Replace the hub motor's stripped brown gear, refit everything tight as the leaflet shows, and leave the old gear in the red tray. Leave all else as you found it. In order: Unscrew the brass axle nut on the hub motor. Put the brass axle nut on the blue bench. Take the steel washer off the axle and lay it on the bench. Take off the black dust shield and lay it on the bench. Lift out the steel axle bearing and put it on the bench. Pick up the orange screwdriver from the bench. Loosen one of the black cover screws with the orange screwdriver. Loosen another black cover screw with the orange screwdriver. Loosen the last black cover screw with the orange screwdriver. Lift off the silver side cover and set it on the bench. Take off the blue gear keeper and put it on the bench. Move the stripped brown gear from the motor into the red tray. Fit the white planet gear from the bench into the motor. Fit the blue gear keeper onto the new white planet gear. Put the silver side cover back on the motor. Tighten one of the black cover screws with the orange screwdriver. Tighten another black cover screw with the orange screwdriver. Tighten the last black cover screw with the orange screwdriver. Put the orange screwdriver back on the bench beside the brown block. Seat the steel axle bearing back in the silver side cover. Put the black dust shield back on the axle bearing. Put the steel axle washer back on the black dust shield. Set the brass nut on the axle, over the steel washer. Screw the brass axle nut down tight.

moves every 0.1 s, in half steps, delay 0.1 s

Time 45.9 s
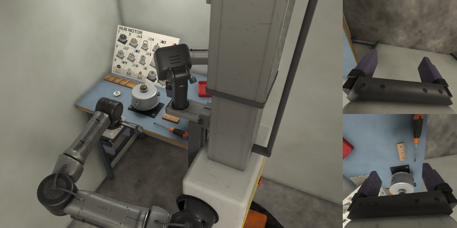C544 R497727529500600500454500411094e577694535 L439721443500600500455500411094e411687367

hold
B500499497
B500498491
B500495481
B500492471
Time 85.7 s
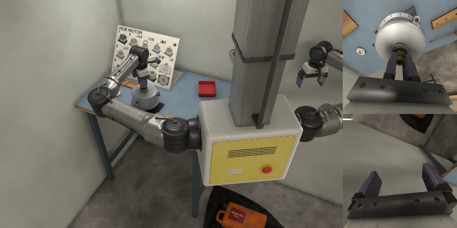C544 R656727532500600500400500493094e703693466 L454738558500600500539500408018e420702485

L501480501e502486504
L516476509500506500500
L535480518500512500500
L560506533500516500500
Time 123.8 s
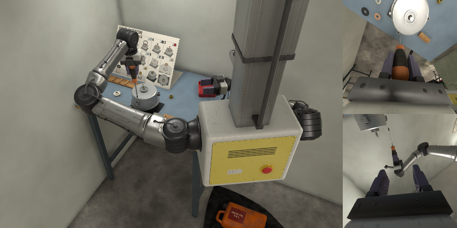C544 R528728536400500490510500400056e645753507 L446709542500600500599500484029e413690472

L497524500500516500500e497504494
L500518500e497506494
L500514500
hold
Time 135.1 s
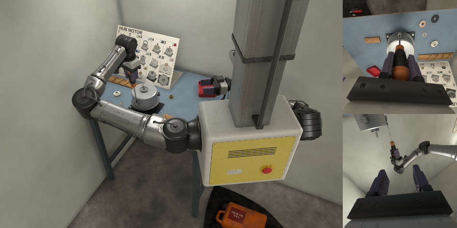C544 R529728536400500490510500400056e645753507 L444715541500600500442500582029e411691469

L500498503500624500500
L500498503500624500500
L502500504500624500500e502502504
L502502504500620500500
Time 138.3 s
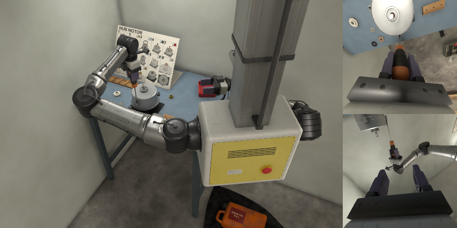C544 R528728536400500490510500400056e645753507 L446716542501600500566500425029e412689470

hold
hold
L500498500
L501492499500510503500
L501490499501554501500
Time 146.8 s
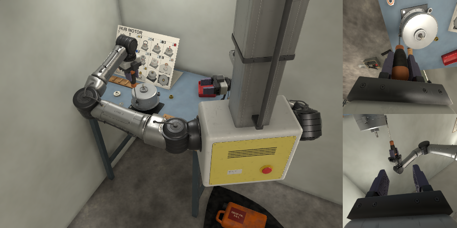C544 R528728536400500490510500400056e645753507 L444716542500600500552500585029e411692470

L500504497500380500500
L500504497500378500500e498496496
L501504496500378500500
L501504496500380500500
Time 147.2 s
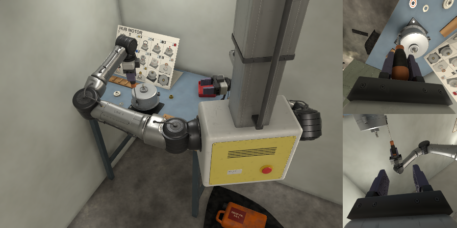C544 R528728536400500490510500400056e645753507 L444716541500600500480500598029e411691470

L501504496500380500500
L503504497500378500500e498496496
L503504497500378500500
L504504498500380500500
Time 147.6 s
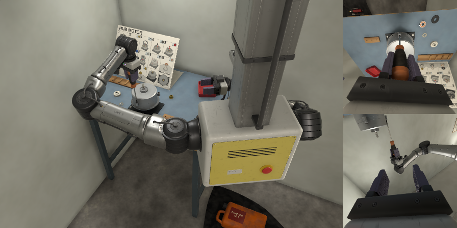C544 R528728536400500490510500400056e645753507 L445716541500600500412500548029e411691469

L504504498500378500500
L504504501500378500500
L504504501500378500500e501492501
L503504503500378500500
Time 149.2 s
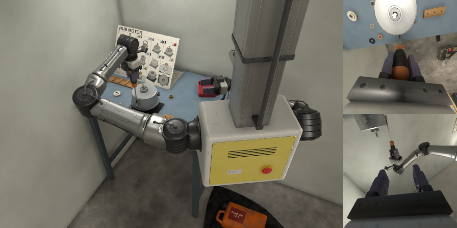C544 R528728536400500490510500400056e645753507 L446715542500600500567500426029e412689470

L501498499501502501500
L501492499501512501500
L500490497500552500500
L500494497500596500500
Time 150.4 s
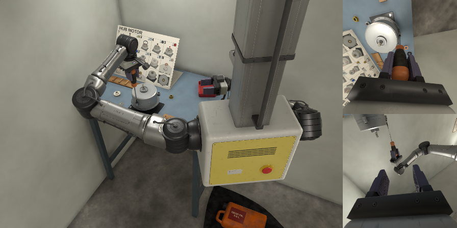C544 R529728536400500490510500400056e645753507 L446714540501600500412500453029e411690469

L494498500501624501500
L497498500501624501500
L499500501499622501500
L497500503499622501500e500500500
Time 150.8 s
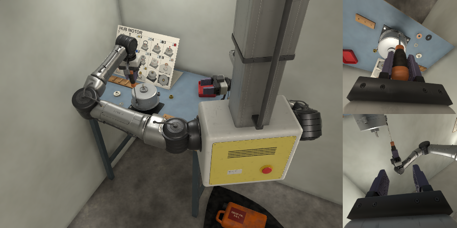C544 R529728536400500490510500400056e645753507 L445714540500600500413500549029e411691470

L497500503500624500500
L497498503500624500500
L499500504500624500500
L502500504500624500500e500500500
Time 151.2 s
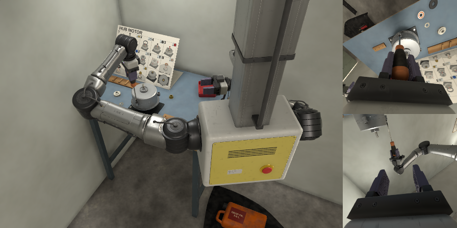C544 R528728536400500490510500400056e645753507 L444714541500600500484500599029e411692470

L502500504500624500500
L502498504500620500500
L500500503500602500500
L501500501500578500500e500500500
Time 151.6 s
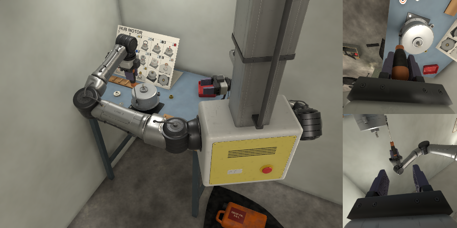C544 R529728536400500490510500400056e645753507 L444714542500600500563500578029e412692471

L501506501500544500500
L500512500500508500500
L499512499500456500500
L497504497500408500500
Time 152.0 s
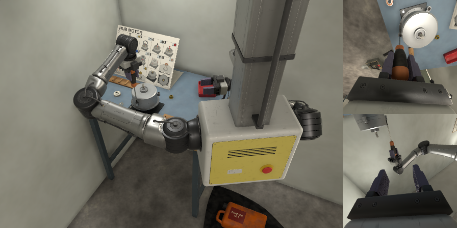C544 R529728536400500490510500400056e645753507 L445715542500600500573500568029e412692471

L498504496500384500500e497496492
L498504496500380500500
L500504497500380500500
L500504497500380500500
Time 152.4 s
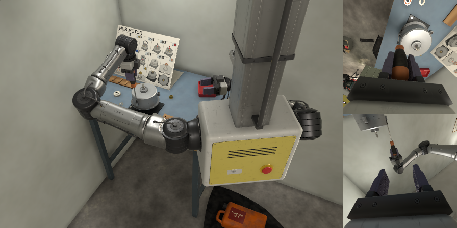C544 R528728536400500490510500400056e645753507 L444715541500600500502500600029e411692470

L503504497500378500500e498496496
L503504497501378501500
L503504497501378501500
L503504497500378500500
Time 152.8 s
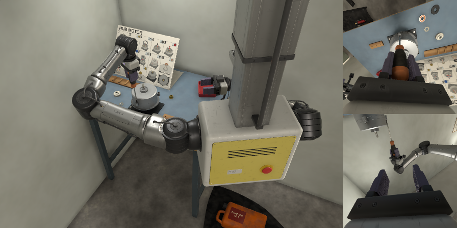C544 R528728536400500490510500400056e645753507 L445715541500600500425500566029e411691469

L503504500500380500500e498498496
L503504500500378500500
L503504500500378500500
L503504500501378501500
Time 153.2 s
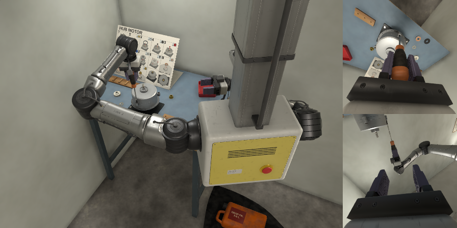C544 R528728536400500490510500400056e645753507 L445715540501600500403500475029e411691469

L504504501501378501500e501492501
L503504503500378500500
L503504503500380500500
L501504501500380500500
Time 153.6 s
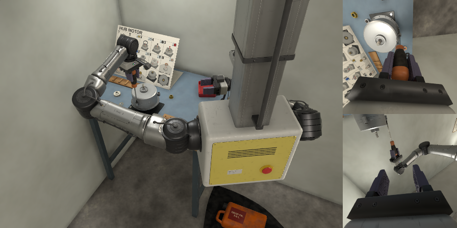C544 R528728536400500490510500400056e645753507 L446715541501600500447500415029e411690470

L500506503500378500500
L500506503500378500500e500498500
L500506503499378501500
L500506503499388501500
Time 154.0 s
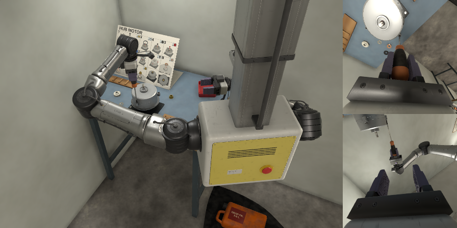C544 R528728536400500490510500400056e645753507 L446715542501600500540500409029e412690470

L499506501500426500500
L500506500
hold
hold
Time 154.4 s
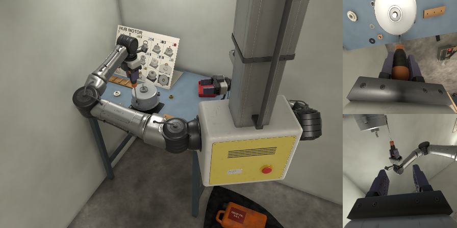C544 R528728536400500490510500400056e645753507 L446715542501600500567500426029e412690470

L501498499
L501492499500512500500
L501490499500554500500e501490501
L501494499500596500500e501490501
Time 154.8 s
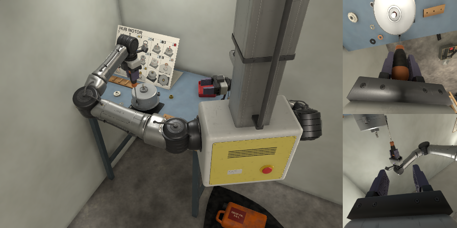C544 R529728536400500490510500400056e645753507 L446714541501600500554500416029e412689470

L500498497501618501500
L498500496500622500500
L498500496500622500500
L500500497500622500500
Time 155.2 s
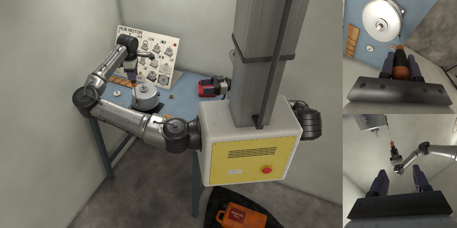C544 R529728536400500490510500400056e645753507 L446714541500600500471500404029e411690470

L499500499500624500500e500500500
L497500497499624501500
L496498499500624500500
L496500499500624500500
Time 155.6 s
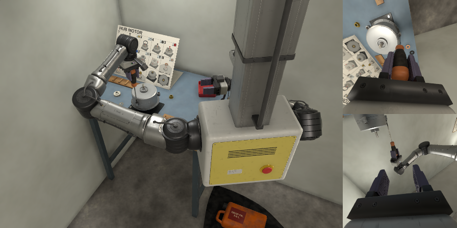C544 R529728536400500490510500400056e645753507 L445714540500600500407500463029e411690470

L496498499500624500500e498498496
L497500500500622500500
L497500503500624500500
L497500503500624500500
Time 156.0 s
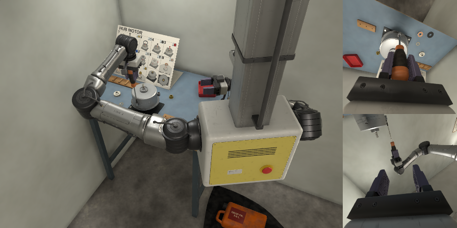C544 R528728536400500490510500400056e645753507 L445714541500600500413500550029e411691470

L497498503501624501500e500500500
L497500503501624501500
L499500504500624500500
L502500504500624500500
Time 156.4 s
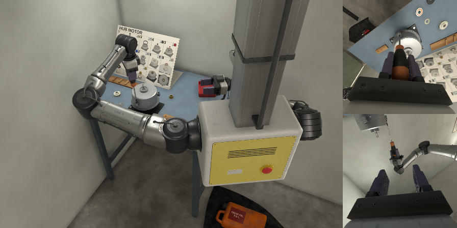C544 R528728536400500490510500400056e645753507 L444714541500600500484500599029e411692470

L502498504500624500500e500498500
L502500504500620500500
L500500503500602500500
L501502501500578500500
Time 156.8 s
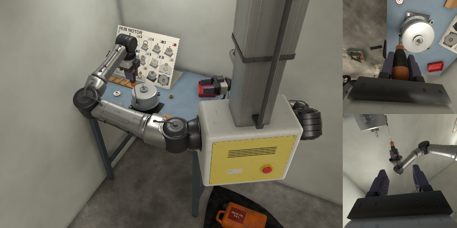C544 R528728536400500490510500400056e645753507 L444714542500600500563500578029e412692471

L501506501500544500500
L500512500500510500500
L499508499500454500500
L497504497500408500500e497496492
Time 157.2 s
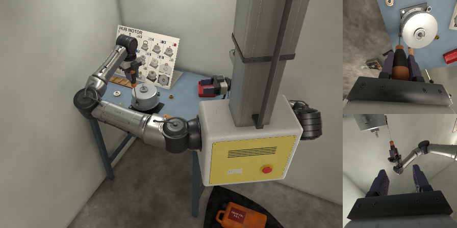C544 R528728536400500490510500400056e645753507 L444715542500600500561500579029e412693471

L498504496500384500500
L498504496500380500500
L500504497500380500500
L501504496500378500500e498496496
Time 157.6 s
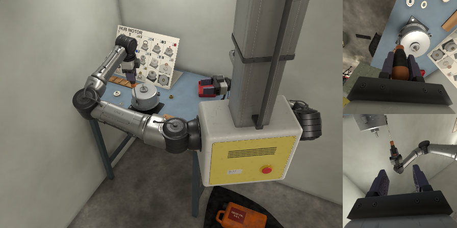C544 R528728536400500490510500400056e645753507 L444715541500600500491500600029e411692470

L503504497500378500500
L503504497500378500500
L503504497500378500500
L503504497500380500500e498498496
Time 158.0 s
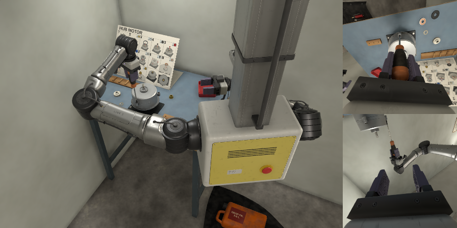C544 R528728536400500490510500400056e645753507 L445715541500600500418500558029e411692470

L504504498500378500500
L503504500500378500500
L503504500500378500500e498496496
L503504500500378500500
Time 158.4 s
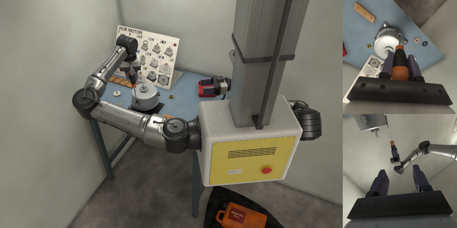C544 R529728536400500490510500400056e645753507 L445715540500600500403500475029e411691469

L504504501501378501500
L503504503500378500500
L503504503500378500500
L500504503500378500500e501492501
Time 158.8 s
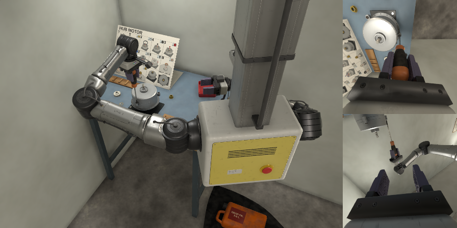C544 R528728536400500490510500400056e645753507 L446715541500600500457500410029e411691470

L500506503500380500500
L500506503500378500500
L500506503499378501500
L500506503499388501500
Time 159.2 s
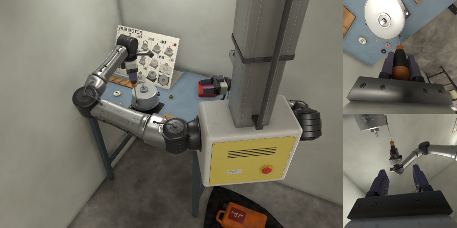C544 R528728536400500490510500400056e645753507 L446715542500600500541500409029e412690470

L500506500501428501500
L500504500501470501500
hold
hold
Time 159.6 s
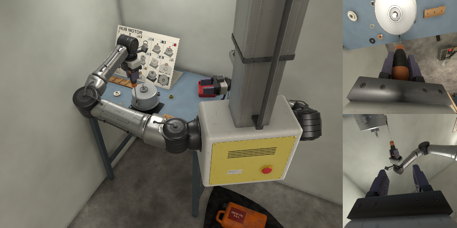C544 R528728536400500490510500400056e645753507 L446715542500600500567500426029e412690471

L500498500
L500488500
L500472500
L500460500500506500500e503482503
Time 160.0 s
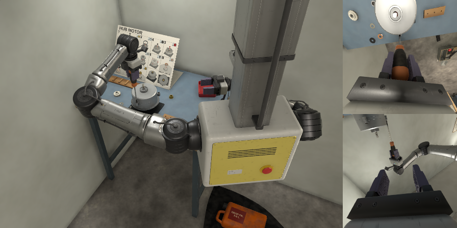C544 R529728536400500490510500400056e645753507 L446712542500600500567500426029e412689471

L500462503500536500500e506478508
L499472507500572500500
L499480510500596500500
L499482516500604500500
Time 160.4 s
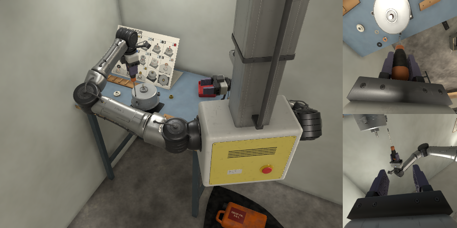C544 R529728536400500490510500400056e645753507 L446706543500600500529500404029e413686473

L500484521500608500500
L497486524500610500500e511484515
L498490526499612501500e512476514
L498490526501612501500e512482516
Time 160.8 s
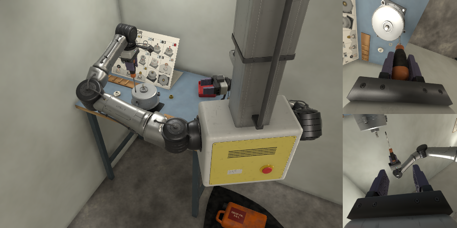C544 R529728536400500490510500400056e645753507 L445703548500600500452500412029e416684476

L498492526500610500500e512496519
L499492528500610500500e515496525
L497494530500612500500e515496522
L497496530501612501500e515484519
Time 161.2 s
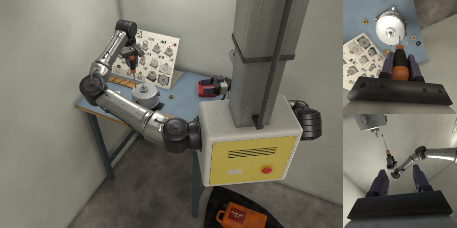C544 R529728536400500490510500400056e645753507 L445702554500600500404500474029e419683481

L497498530501612501500e515482516
L499498528501612501500e515490519
L499500528500610500500e517498523
L497500530500610500500e518498525
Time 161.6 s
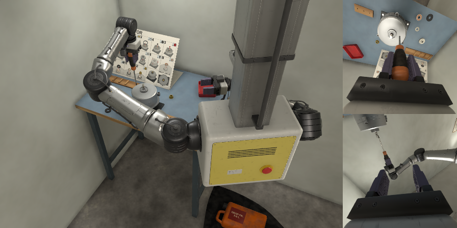C544 R529728536400500490510500400056e645753507 L445702560500600500420500560029e422680485

L497502530500610500500e518500525
L499502528501612501500e517500523
L499504528501612501500e517500520
L499506528501612501500e518500522
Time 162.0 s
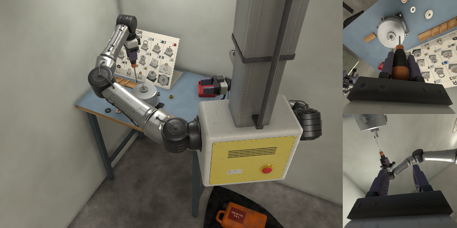C544 R529728536400500490510500400056e645753507 L444702566500600500478500597029e426680490

L497508527500610500500e518502522
L498508526500610500500e518502522
L498510526500610500500e516502515
L500512524501612501500
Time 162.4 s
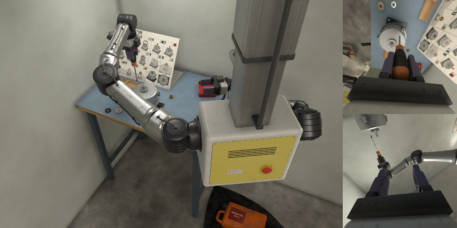C544 R528728536400500490510500400056e645753507 L444704571500600500554500584029e430681494

L498514520501612501500
L498518517500608500500
L499520513500596500500
L499520507500580500500e502506504
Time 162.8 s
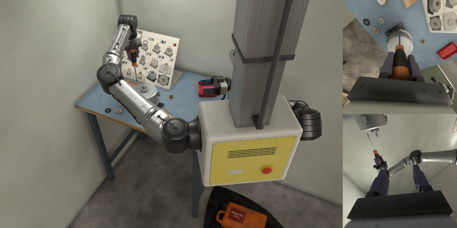C544 R529728536400500490510500400056e645753507 L444708575500600500599500516029e432683497

L500522503500548500500e497504497
L500522500
L500520500
L500512500
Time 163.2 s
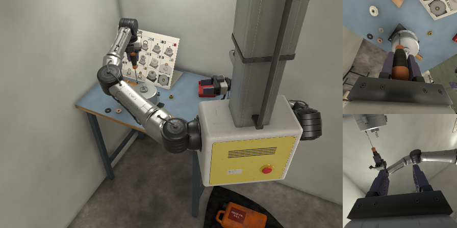C544 R529728536400500490510500400056e645753507 L444712575500600500600500502029e431684497

L499506501
hold
hold
hold
L500504500
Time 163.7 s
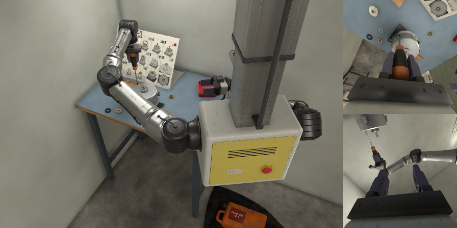C544 R529728536400500490510500400056e645753507 L444713576500600500600500503029e431685497

L500510500
L499514499
L501512499
L500510500
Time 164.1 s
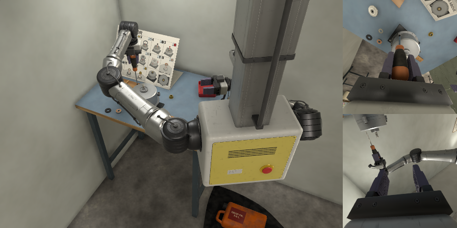C544 R529728536400500490510500400056e645753507 L444716575500600500600500503029e431686496

L500508500500494500500
L499506499500452500500
L499506499500406500500
L497506497500382500500e499500501
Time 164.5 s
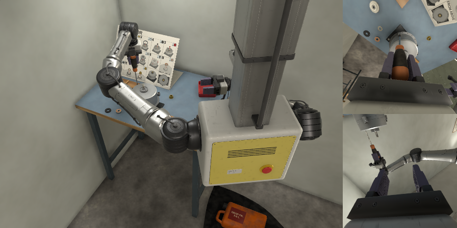C544 R528728536400500490510500400056e645753507 L443716575500600500594500535029e430687496

L497506497500378500500
L497506497500378500500
L500506497500378500500e497498497
L500504497500378500500
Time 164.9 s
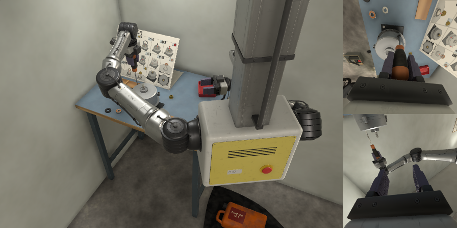C544 R528728536400500490510500400056e645753507 L443716575500600500533500595029e430686496

L500504497500378500500
L501504496500378500500
L501504496500378500500e495498493
L501504496500378500500
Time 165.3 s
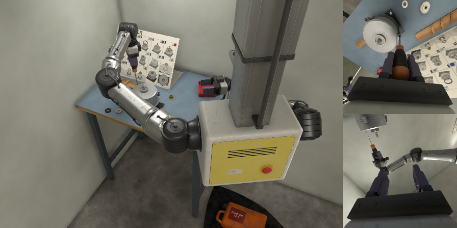C544 R528728536400500490510500400056e645753507 L443716574500600500439500579029e429686495

L503504497500378500500
L503504497500378500500
L504504498500378500500e498496496
L503504500500378500500
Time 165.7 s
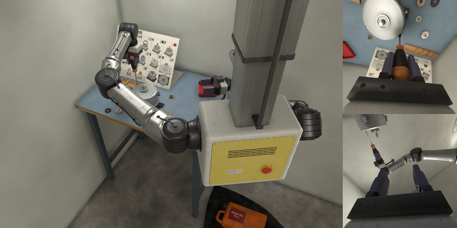C544 R528728536400500490510500400056e645753507 L443716574500600500401500514029e429686495

L503504500500378500500
L503504500500378500500
L503504500500378500500e498498496
L501504501500380500500
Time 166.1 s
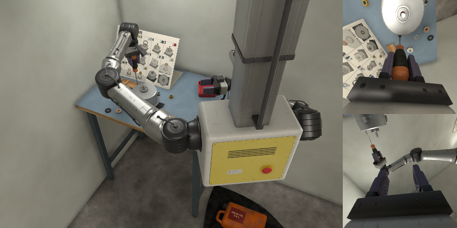C544 R528728536400500490510500400056e645753507 L444716574500600500434500425029e429686495

L501504501500378500500
L503504503500378500500
L502504504500380500500e503498503
L500504503500378500500
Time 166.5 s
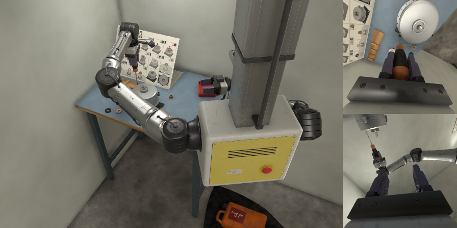C544 R528728536400500490510500400056e645753507 L444716575500600500505500400029e430686496

L500504503500378500500
L499504501500378500500e501496501
L499506501500388500500
L499506501500428500500
